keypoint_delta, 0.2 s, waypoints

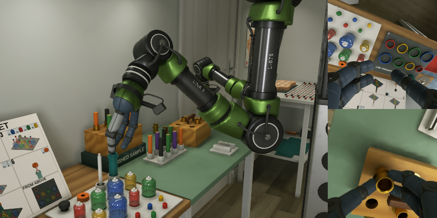R 193 424 1609, 0 99 -11, -10 -11 -99, 13, tips 0 -14 143, 12 16 146, -12 15 145. L -108 269 726, -28 96 3, -29 -5 -95, 25, tips 0 21 145, 12 -21 146, -12 -20 146. Base. Camera 554, 0 25 97, 100 0 0

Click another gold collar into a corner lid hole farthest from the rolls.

R500510500499499487501501513t500532480i500469483m500471485 L499500499503500506501500497t500500500i500500500m500500500 B500500500
